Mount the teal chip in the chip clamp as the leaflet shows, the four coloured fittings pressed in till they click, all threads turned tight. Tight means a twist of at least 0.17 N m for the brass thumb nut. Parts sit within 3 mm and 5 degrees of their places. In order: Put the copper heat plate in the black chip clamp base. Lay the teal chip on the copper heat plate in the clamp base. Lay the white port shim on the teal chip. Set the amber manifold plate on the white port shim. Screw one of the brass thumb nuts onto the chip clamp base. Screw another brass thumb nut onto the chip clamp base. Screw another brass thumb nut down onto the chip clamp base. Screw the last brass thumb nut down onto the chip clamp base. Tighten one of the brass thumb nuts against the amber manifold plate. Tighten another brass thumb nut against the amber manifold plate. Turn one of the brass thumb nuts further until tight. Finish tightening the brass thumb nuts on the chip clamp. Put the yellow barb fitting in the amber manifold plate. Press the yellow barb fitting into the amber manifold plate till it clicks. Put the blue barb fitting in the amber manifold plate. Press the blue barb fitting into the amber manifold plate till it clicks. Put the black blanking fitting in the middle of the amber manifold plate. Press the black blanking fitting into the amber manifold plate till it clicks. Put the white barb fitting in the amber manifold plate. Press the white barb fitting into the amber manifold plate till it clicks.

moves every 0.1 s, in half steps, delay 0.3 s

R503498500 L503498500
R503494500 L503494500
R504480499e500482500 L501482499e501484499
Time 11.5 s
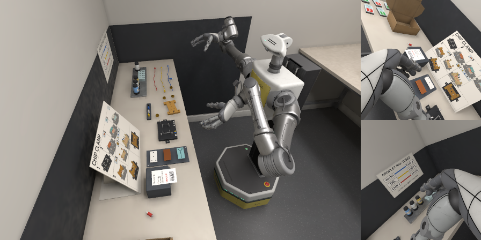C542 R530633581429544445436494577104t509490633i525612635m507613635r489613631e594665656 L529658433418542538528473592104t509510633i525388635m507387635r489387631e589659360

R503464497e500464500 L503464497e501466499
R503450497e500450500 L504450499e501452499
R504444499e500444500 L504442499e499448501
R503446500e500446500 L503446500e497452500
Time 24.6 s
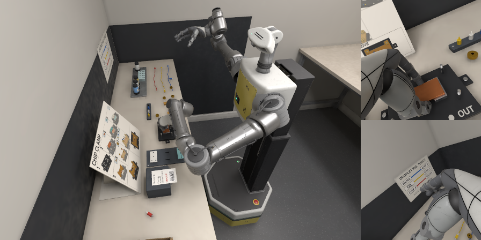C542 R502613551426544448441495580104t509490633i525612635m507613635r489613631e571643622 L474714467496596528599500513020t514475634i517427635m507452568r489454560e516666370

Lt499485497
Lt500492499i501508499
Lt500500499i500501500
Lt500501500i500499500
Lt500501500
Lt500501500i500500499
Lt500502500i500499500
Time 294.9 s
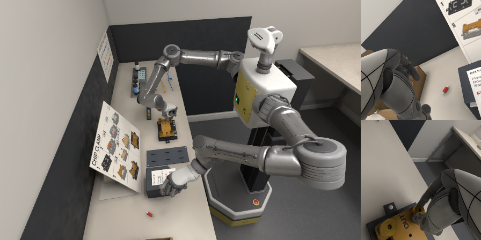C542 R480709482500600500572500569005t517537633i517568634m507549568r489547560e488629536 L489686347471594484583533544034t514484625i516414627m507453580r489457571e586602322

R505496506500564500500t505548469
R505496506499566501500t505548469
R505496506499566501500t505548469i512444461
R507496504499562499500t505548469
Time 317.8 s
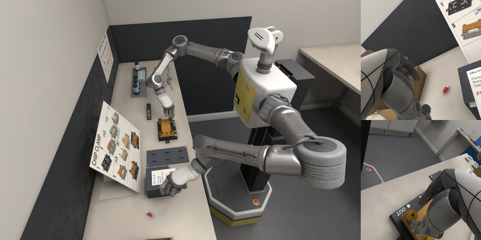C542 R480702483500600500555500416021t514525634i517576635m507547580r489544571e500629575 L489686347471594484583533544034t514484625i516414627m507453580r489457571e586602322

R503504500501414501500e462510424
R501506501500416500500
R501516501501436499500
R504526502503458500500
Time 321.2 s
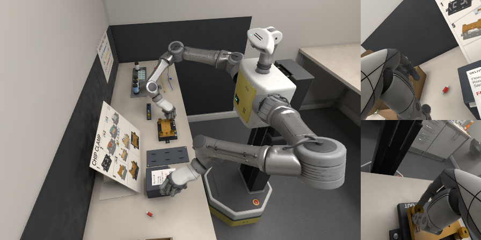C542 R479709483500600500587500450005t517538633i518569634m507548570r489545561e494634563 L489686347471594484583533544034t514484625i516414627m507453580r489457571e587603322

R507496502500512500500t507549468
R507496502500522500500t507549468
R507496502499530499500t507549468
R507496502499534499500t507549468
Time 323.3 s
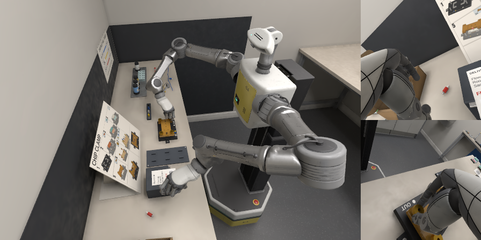C542 R479709483500600500559500419006t516537633i519569634m507549568r489546560e499632573 L489686347471594484583533544034t514484625i516414627m507453580r489457571e587603322

R506496500499534499500t508550467
R504496499497524500500t508550467
Rt508550467
R506496497t508550467
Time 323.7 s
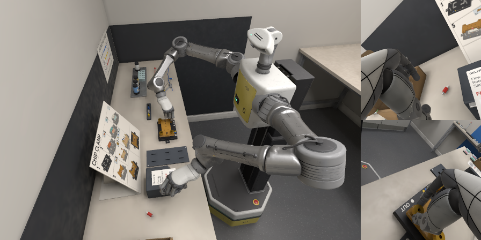C542 R480709483500600500546500411006t516537633i519569634m507549568r489546560e501631576 L489686348471594484583533544034t514484625i516414627m507453580r489457571e587603322

Rt507549468i512447465
Rt505538479i509457477
R510496499t501514495i502484495
R508496500t500499500i500501500
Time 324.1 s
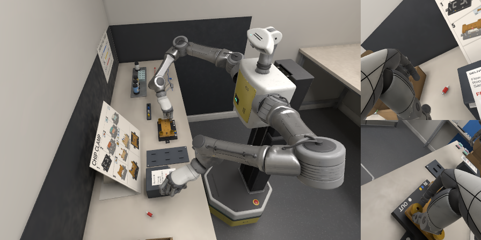C542 R479709483500600499540499408004t517539632i517569634m507549568r489546560e502631577 L488686348471594484583533544034t514484625i516414627m507453580r489457571e586603322

R504498502
R500498503i500502500
Rt500502499i500501500
Rt500500499i500503500
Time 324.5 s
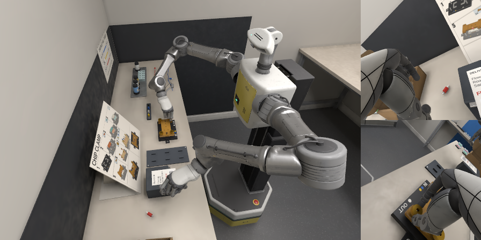C542 R479708483500600499539499408008t516535633i516570634m507549568r489546560e502631578 L489686347471594484583533544034t514484625i516414627m507453580r489457571e587603322

Rt499494500i500507501m500499504r500499503
Rt498489501i500508501m500499506r500499506
R503494500501500501500m500500506r500499506
R504490502t499495501m499500507r500499506
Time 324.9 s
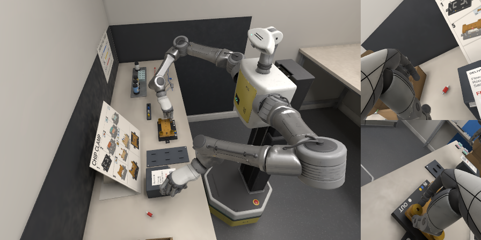C542 R479708483500600499539499408010t516535633i516573634m507549568r489546560e502631577 L489686347471594484583533544034t514484625i516414627m507453580r489457571e586603322

R506482500i500499500m499500506r500499505
R507478502m500499505r500499504
R507474502i500498500m500500502
R506476500i500497500m500500501r500499501
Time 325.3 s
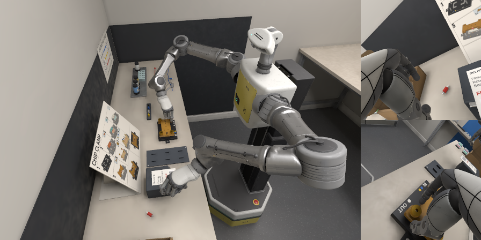C542 R479707483499600500539500408023t514525634i516580635m507548576r489545568e502630577 L489686347471594484583533544034t514484625i516414627m507453580r489457571e586603322

R503484500m500500501
hold
hold
R499492501500492500500
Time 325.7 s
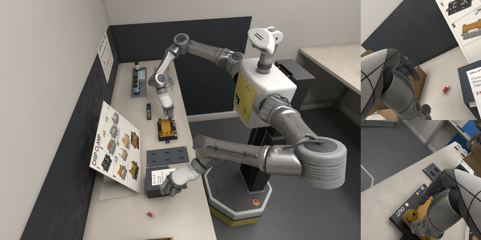C542 R480702483499600500539500408021t514525634i516577635m507547579r489544571e503628578 L489686347471594484583533544034t514484625i516414627m507453580r489457571e586603322

R493486501500482500500
R479488498500458500500
R466498496500434500500
R456504494501416499500
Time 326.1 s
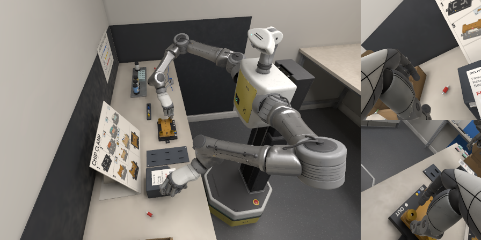C542 R479701483499600500543500410021t514525634i517577635m507547580r489543571e503627578 L489686347471594484583533544034t514484625i516414627m507453580r489457571e586603322

R454504494501410499500
R456502494501414501500
R465504494501424501500
R476514498501446501500
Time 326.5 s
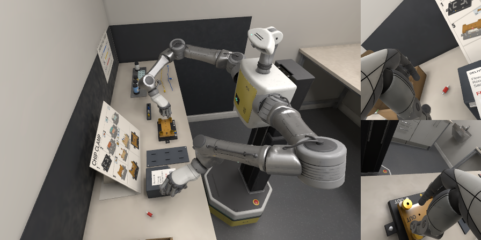C542 R472701482500600499580499440021t514525634i517576635m507547580r489543571e496631566 L489686347471594484583533544034t514484625i516414627m507453580r489457571e586603322

R487528501503466500500
R494532503
R500526503501496501500
R501514501
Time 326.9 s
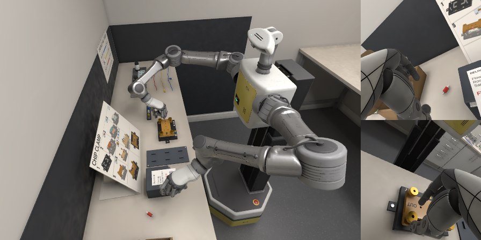C542 R465703481500600499598499482021t514525634i517576635m507547580r489543571e489635548 L489686347471594484583533544034t514484625i516414627m507453580r489457571e586603322

R503504503
hold
hold
hold
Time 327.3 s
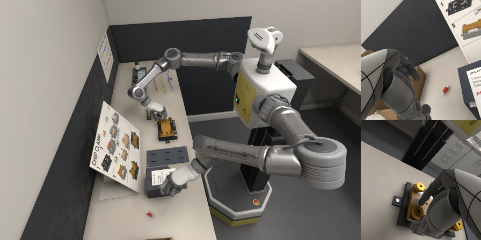C542 R464708481500600500599500486021t514525634i517576635m507547580r489543571e488637545 L489686347471594484583533544034t514484625i516414627m507453580r489457571e586603322

Rt500501500
Rt501505500i500497500
hold
Rt501504500i500497500
Rt501504500i500497500
Ri500497500
Rt501503500i500497500
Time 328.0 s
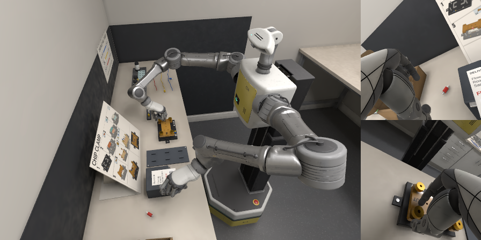C542 R464708481500600500599500486016t515529634i517575635m507547580r489543571e488637545 L489686347471594484583533544034t514484625i516414627m507453580r489457571e586603322

Rt501503500i500497500
Rt501504500i500496500
Rt500499500
Ri500496500
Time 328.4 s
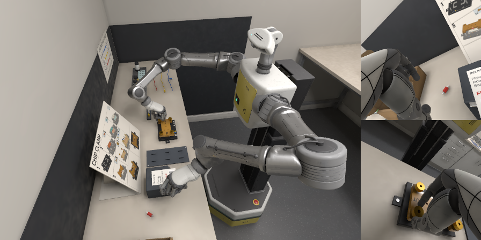C542 R464708481500600500599500486011t516532634i517571635m507547580r489543571e488637545 L489686347471594484583533544034t514484625i516414627m507453580r489457571e586603322

Rt502522492i503480493m500500498r500500499
Rt505543479i507461479m500500496r500500497
Rt509555465i512450464
Rt508554465m500500497r500500497
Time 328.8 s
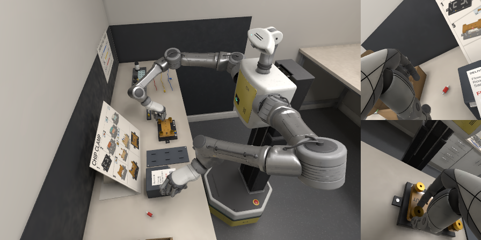C542 R464708481500600500599500486009t516532634i517568636m507547580r489543571e488637545 L489686347471594484583533544034t514484625i516414627m507453580r489457571e586603322

R503498503500508500500t508553466m500500497r500500497
R507498502500520500500t508551467m500500497r500500497
R507496502500530500500t507549468i512448465m500500497r500500497
R507496502500536500500t508550468m500500497r500501497e508500523
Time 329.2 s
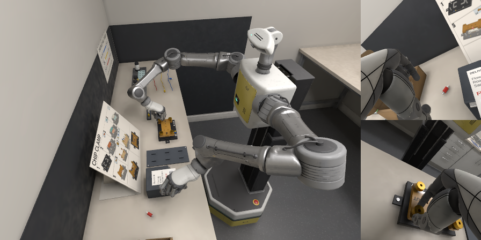C542 R464709481500600500599500486004t517538633i517569634m507547576r489543567e488638544 L489686347471594484583533544034t514484625i516414627m507453580r489457571e586603322

R507496502499540499500t507550467m500500497r500501497
R507498502497538500500t508550467m500500497
R506498503497526500500t508551467m500500497r500501498
Rt508551467m500501498
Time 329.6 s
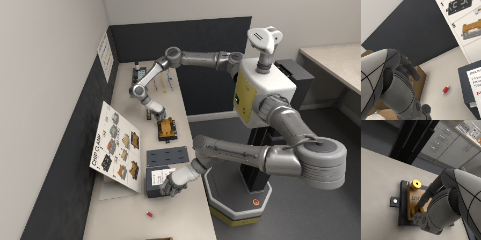C542 R464708481500600501594500465005t516537633i518569634m507547572r489544563e489637549 L489686347471594484583533544034t514484625i516414627m507453580r489457571e587602322

R507498502t508551467m500501498r500501499
Rt508551467m500501499r500502499
R507498502500504500500t508551467
R507498502500514500500t508551466
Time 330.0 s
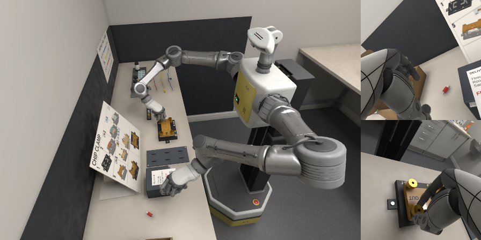C542 R464708481500600500588500453005t516537633i518569634m507548568r489545561e491637553 L489686347471594484583533544034t514484625i516414627m507453580r489457571e586602322

R507498502500524500500t508551466i510448466
R507498502499530499500t508551466
R507498502499532499500t508551466
R507498502499524499500t508551466
Rt508551466
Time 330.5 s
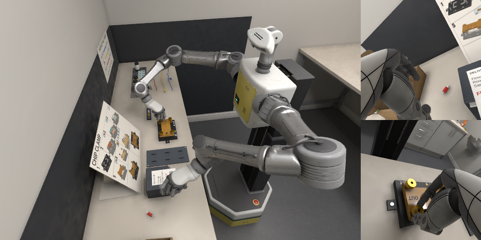C542 R464709481499600500585501447006t516537633i518569634m507548568r489547560e491637555 L489686347471594484583533544034t514484625i516414627m507453580r489457571e586602322

R507498502500506500500t508551466
Rt508551466
Rt508551466
Rt508551466
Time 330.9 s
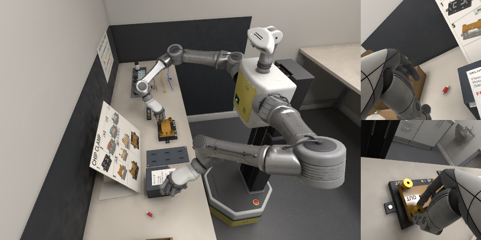C542 R464709481500600500577500436006t516537633i519569634m507548568r489547560e492637559 L489686347471594484583533544034t514484625i516414627m507453580r489457571e586602322

R507498502500514500500t508551466
R507498502500524500500t508551466
R507498502499532499500t508551466
R508498503500534497500t508551466i510449467
Rt508550466
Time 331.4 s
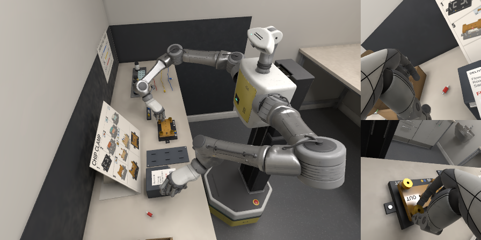C542 R464709481499600500575500434006t516537633i519569634m507548568r489547560e493637560 L489686347471594484583533544034t514484625i516414627m507453580r489457571e586602322

R515496505500510500500t508549467
Rt508550466
Rt508550466
Rt505540478i508459479
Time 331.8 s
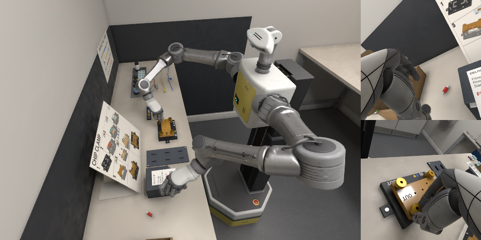C542 R463709480500600500562500421003t517539633i517568633m507548568r489547560e494636564 L488686347471594484583533544034t514484625i516414627m507453580r489457571e586602322

R511498503t501515495i502485496
R508498503t500499500i500501500
R506498503
R501500504i500502500
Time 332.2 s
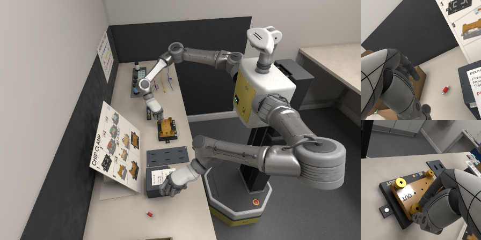C542 R463708480499600500561500421004t517538633i517568633m507548568r489547560e495636564 L488686347471594484583533544034t514484625i516414627m507453580r489457571e587602322

R500500503t500502499i500501500
Rt500500499i500502500
Rt499495500i500507501m500499504r500499503
Rt498490500i500510501m500499506r500497506
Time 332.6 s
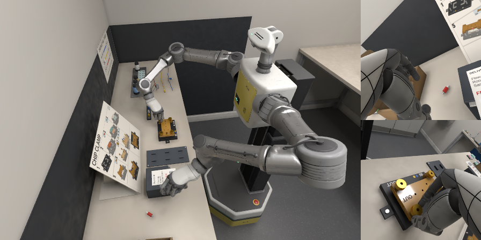C542 R463708481500600500561500420009t516535633i516571634m507548568r489547560e495637564 L489686348470594484583533544034t514484625i516414627m507453580r489457571e586602322

R504494502i500507501m500500506r500497507
R504488502t499495501m500500507r500498507
R506482503i500499501m500500506
R508478503m500499505r500500503
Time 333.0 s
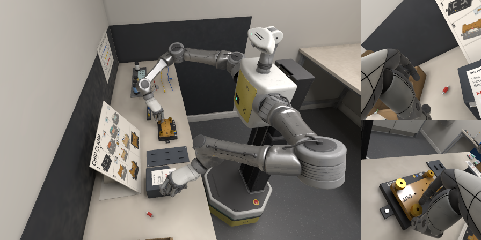C542 R463708481500600500560500420019t515528633i516579635m507547572r489545565e494637564 L489686347471594484583533544034t514484625i516414627m507453580r489457571e586602322

R508474503i500498500
R506474503i500497500r500500501
Ri500497500
hold
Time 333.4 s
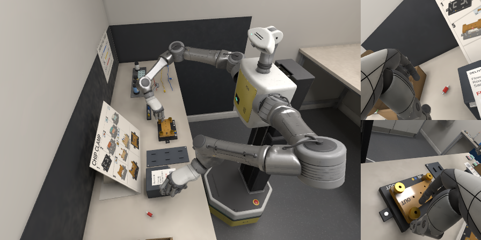C542 R464705481500600500560500420022t514525634i516579636m507547579r489543570e495635565 L489686347471594484583533544034t514484625i516414627m507453580r489457571e586602322

R501498501
hold
R504496502500498500500
R507492502500492500500
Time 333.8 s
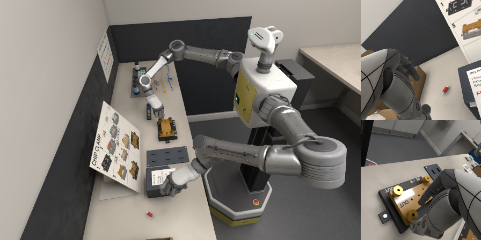C542 R464703481500600500560500420020t514525634i517577636m507547580r489543571e495633565 L489686347471594484583533544034t514484625i516414627m507453580r489457571e586602322

R513486502500482500500
R525490504500458500500
R538498506500432500500
R545502507500416500500
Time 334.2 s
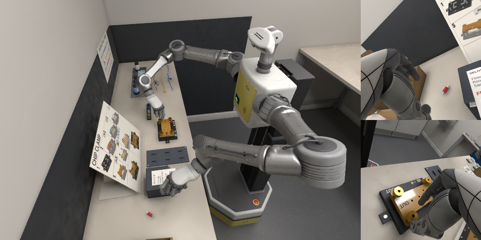C542 R465702481500600500564500423020t514525634i517576636m507547580r489543571e495633565 L489686347471594484583533544034t514484625i516414627m507453580r489457571e586602322

R549502506500408500500e479496443
R549502506501412499500e481490441
R544504506501424499500
R531514507503446500500
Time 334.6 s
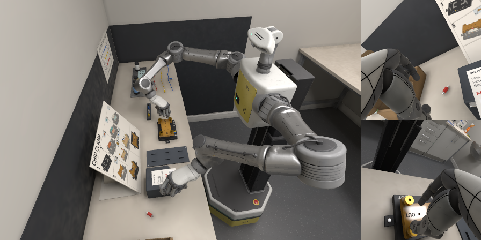C542 R472701482499600499592500461020t514525634i517576636m507547580r489543571e493633559 L489686347471594484583533544034t514484625i516414627m507453580r489457571e586602322

R520528506503466500500
R510532505501484499500
R504528502
hold
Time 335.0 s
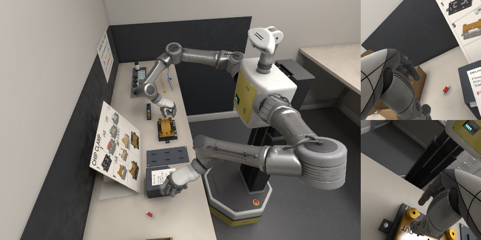C542 R480704483500600500600500508020t514525634i517576636m507547580r489543571e490631550 L489686347470594484583533544034t514484625i516414627m507453580r489457571e586602322

R503504503
hold
hold
R501498501t500501500i499497500
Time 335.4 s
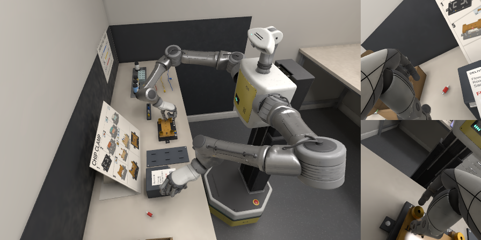C542 R480708483500600500599500512020t514525634i517576636m507547580r489543571e489634548 L489686347471594484583533544034t514484625i516414627m507453580r489457571e586602322

Rt501504500i500494500
Ri500494500
Rt501504500i501493500
Rt500504500i500494500
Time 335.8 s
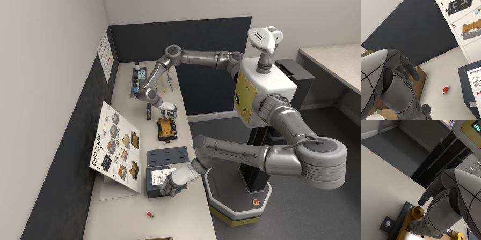C542 R480708483500600500599500512019t514526634i516575636m507547580r489543571e489634548 L489686347471594484583533544034t514484625i516414627m507453580r489457571e586602322

Ri500494500
Rt501504500i500499499
Rt501504500
Rt501511497i503485496
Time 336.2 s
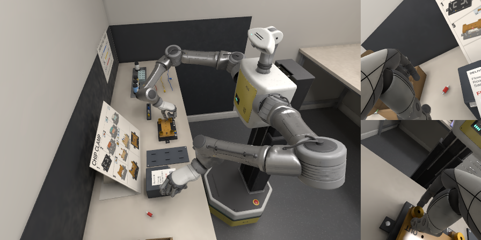C542 R480708483500600500599500512011t515531634i517568636m507547580r489543571e489634548 L489686347471594484583533544034t514484625i516414627m507453580r489457571e586602322

Rt504532487i507463484m500500497r500500497
Rt507549471i511448466
Rt508553466i513446459m500500496r500500497
Rt508553466i513445459m500500497r500500497
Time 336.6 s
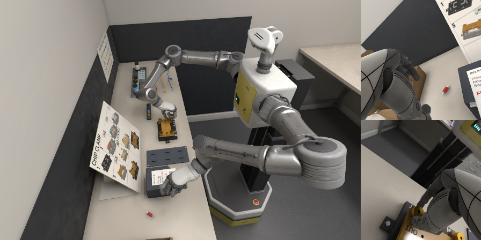C542 R480708483500600500599500512007t516534634i517567636m507547580r489543571e489634548 L489686347471594484583533544034t514484625i516414627m507453580r489457571e586602322

R504498502500508500500t508551467i514444459m500500497r500500497
R508496503499520501500t507549469i514442459m500500497r500500497
R508496503499530501500t507548469m500500497r500501497
R507496504500536500500t507548469m500500497r500501497
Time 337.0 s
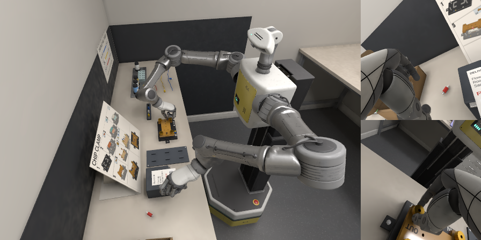C542 R480709483500600500599500512004t517538633i516569635m507547575r489543567e489634548 L488686347471594484583533544034t514484625i516414627m507453580r489457571e586602322

R506498503500538500500t507549468m500500497r500501497
R506498503500538500500t507549468m500500497r500501498
R506496503499526499500t507549468m500501497
Rt507549468r500501499
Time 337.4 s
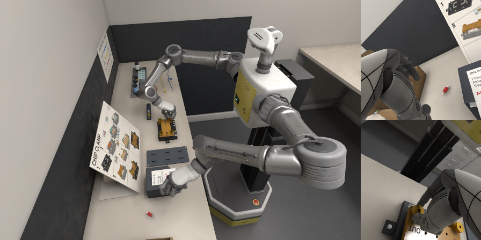C542 R480708483500600500600500490004t516537633i517568635m507547572r489544563e490635552 L489686347471594484583533544034t514484625i516414627m507453580r489457571e586602322

Rt507549468r499501499
Rt507549468m500501499
R508498503499504501500t507549468
R508498503499512501500t507549468
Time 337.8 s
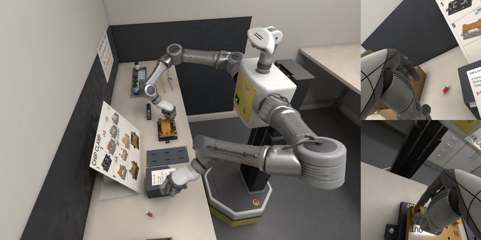C542 R480708483500600500597500477005t516537633i518569635m507548568r489546561e492636556 L489686347471594484583533544034t514484625i516414627m507453580r489457571e586602322

R507498504500522500500t507549468
R506498503500532500500t507549468
R506498503500536500500t507549468
R507498504500526500500t508549468
Rt508549467i514444461
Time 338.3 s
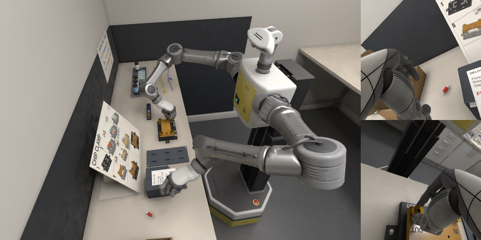C542 R480708483500600500596500471006t516537633i518569635m507549568r488546560e492636558 L489686347471594484583533544034t514484625i516414627m507453580r489457571e586602322

R511496509t508549467
Rt508549467
Rt505539479i510454475
R510496507t501515495i503483495
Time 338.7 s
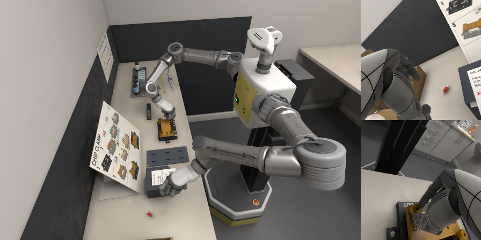C542 R479709482500600500590500456004t517538632i517568635m507549567r488546560e494636562 L488687347471594484583533545034t514484625i516414627m507453580r489457571e586602322

R508498506t500500499i500501500
R504498504t500501500
R500498503t501502499i500502500
Rt500502499i500501500
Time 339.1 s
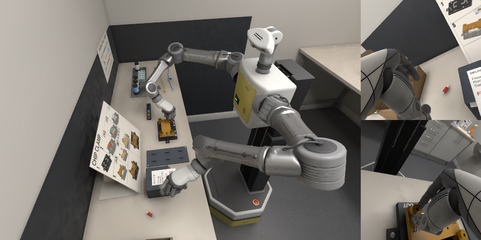C542 R479708482500600500590500456006t516536633i517567635m507549567r488546560e494636562 L489686347471594484583533544034t514484625i516414627m507453580r489457571e586602322

Rt500500499i500503500
Rt499493500i500507500m500499504r500499503
Rt498490500i500509500m500498507r501498506
R503494503t499491501i500505500m500498508r501497507
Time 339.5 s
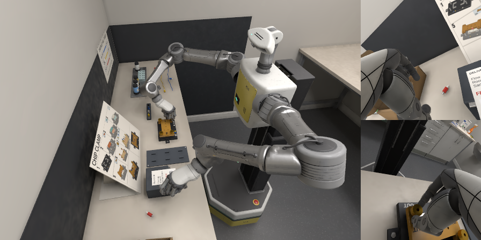C542 R479708482500600500590500456009t516534633i516571635m507549567r488546560e494636562 L489686348471594484583533544034t514484625i516414627m507453580r489457571e586602322

R503490503t499496501i500501500m499500507r500499506
R504484504t500500501i500498500m499500505r500500505
R505478506i500498500m500500504r500500503
R505474506m500500502r500500502
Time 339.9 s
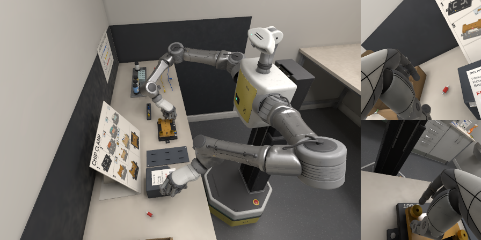C542 R479708482500600500590500456022t514525633i516579635m507546575r489543567e494636562 L489686347471594484583533544034t514484625i516414627m507453580r489457571e586602322

R507476504
R506484503
hold
hold
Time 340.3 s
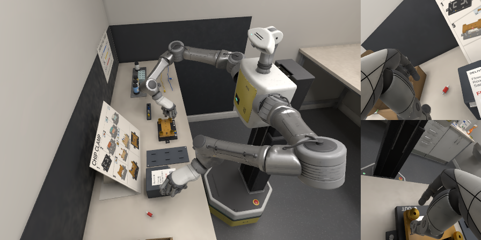C542 R480704483500600500590500455020t514526634i516577635m507547580r489544571e494633563 L489686347471594484583533544034t514484625i516414627m507453580r489457571e586602322

hold
R501492501500494500500
R501486501500486500500
R501490501500466500500
R503500503500448500500e482496451
